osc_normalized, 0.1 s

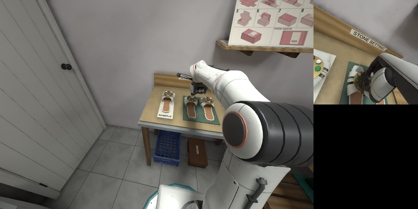R 705 17 900, 0 0 -100, 92 -39 0, 0, tips 23 58 154, 27 73 155, 9 64 89, -15 61 79, -32 59 72. Base. Camera 25 172 1364, 76 14 -64, 18 -98 0

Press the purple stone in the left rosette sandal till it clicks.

[-0.009, -0.002, -0.033, 0.000, 0.000, 0.000, 1.00, 0.000, 0.000, 0.000, 0.000, 0.000, 0.000, 0.000, 0.000, 0.000, 0.000, 0.000, 0.000, 0.000, 0.000, 0.000, 0.000, 0.000, 0.000]
